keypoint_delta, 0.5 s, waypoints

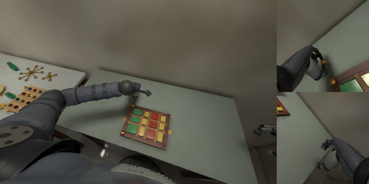R 512 469 97, 0 100 0, -7 0 100, 54, tips 15 12 124, 24 81 126, 6 81 126, -10 40 66, -21 39 59. L -11 575 407, -1 100 0, -29 0 -96, 8, tips 18 -30 107, 18 -62 108, 7 -45 63, -10 -42 56, -22 -42 50. Base. Camera 634, 0 80 60, 100 0 0

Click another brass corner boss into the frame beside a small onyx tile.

R500500500501500495500500504t500500500i500500500m500500500r500500500l499500500 L644501406503500508498500492t500496497i501507497m500501500r500501501l501501501 B500500500
